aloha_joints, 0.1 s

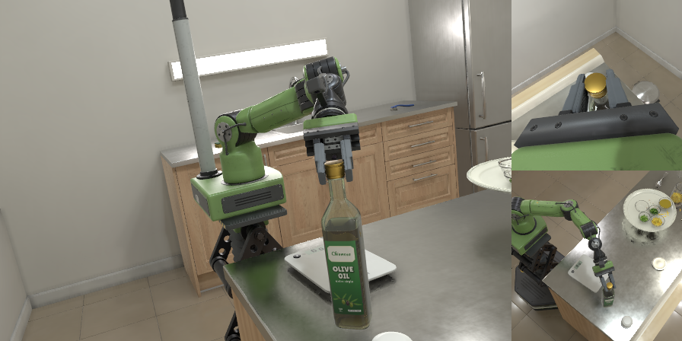R joints 56 77 -99 61 -44 4 -96, -7 -681 276, -41 -77 -50, -88 47 0, 32. Torso joints 329. Camera -332 -1328 460, 28 94 -22, 94 -31 -16
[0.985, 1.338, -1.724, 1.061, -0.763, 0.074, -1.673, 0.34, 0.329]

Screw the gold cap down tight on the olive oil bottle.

[1.014, 1.324, -1.732, 1.211, -0.849, -0.270, -1.943, 0.00, 0.329]
